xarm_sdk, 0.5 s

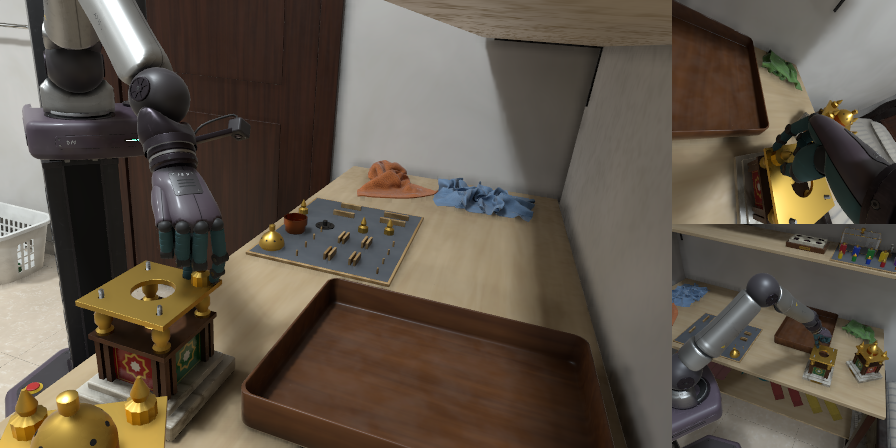R 707 60 169, 0 -1 -100, 100 0 0, 1, tips 2 36 124, 28 58 125, 7 45 70, -10 41 63, -21 40 57. Camera 1263 -113 472, -77 52 -37, 53 84 8
arm.set_servo_cartesian([706.6, 59.6, 169.3, 180.0, 0.5, 90.2])
arm.set_gripper_position(8)
arm.move_thumb(1.8, 35.5, 124.0)
arm.move_index(27.6, 57.9, 124.9)
arm.move_middle(6.6, 45.0, 69.6)
arm.move_ring(-10.0, 41.1, 62.7)
arm.move_little(-21.3, 40.4, 56.8)

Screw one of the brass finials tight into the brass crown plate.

arm.set_servo_cartesian([706.7, 59.6, 169.2, 180.0, 0.5, 90.2])
arm.set_gripper_position(0)
arm.move_thumb(16.1, 42.4, 121.0)
arm.move_index(19.9, 51.0, 121.0)
arm.move_middle(6.6, 44.9, 68.8)
arm.move_ring(-10.0, 41.1, 62.9)
arm.move_little(-20.9, 40.4, 56.8)
